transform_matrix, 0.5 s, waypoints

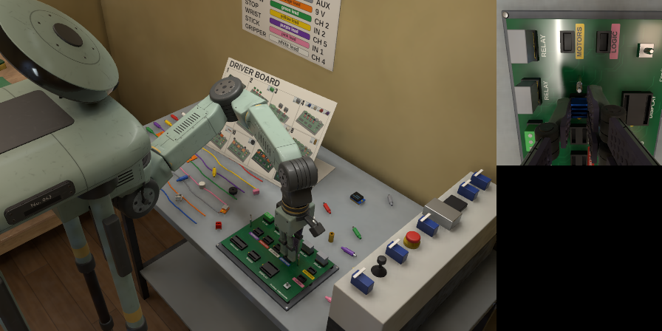R 464 -342 63, 0 0 -100, -100 1 0, 14. Base. Camera -153 -871 995, 51 58 -63, 74 -67 0
matrix: -0.010 -1.000 0.000 0.464 -1.000 0.010 -0.003 -0.342 0.003 0.000 -1.000 0.063; gripper: 0.014
base: 0.000 0.000 0.000

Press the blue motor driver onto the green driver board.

matrix: -0.010 -1.000 0.000 0.465 -1.000 0.010 -0.003 -0.337 0.003 0.000 -1.000 0.045; gripper: 0.006
